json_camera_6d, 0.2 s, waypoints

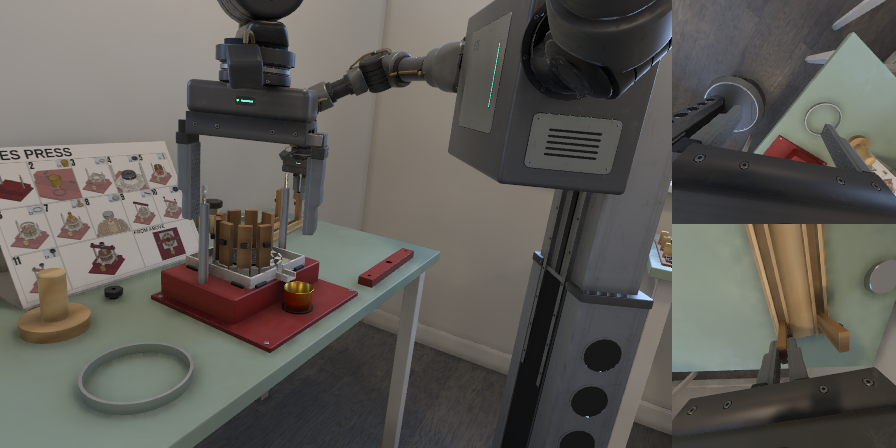R -116 -89 1439, -9 96 27, -93 -18 32, 11. L -85 -10 444, -9 96 27, -98 -13 12, 110. Base. Camera 1174, 9 -96 -27
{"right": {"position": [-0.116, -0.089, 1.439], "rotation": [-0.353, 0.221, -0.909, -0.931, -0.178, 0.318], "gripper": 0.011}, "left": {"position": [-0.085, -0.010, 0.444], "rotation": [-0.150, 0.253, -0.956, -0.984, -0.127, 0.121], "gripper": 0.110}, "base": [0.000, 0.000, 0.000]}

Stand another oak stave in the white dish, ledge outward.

{"right": {"position": [-0.119, -0.123, 1.418], "rotation": [-0.353, 0.221, -0.909, -0.931, -0.178, 0.318], "gripper": 0.000}, "left": {"position": [-0.085, -0.011, 0.444], "rotation": [-0.159, 0.254, -0.954, -0.983, -0.131, 0.129], "gripper": 0.110}, "base": [0.000, 0.000, 0.001]}
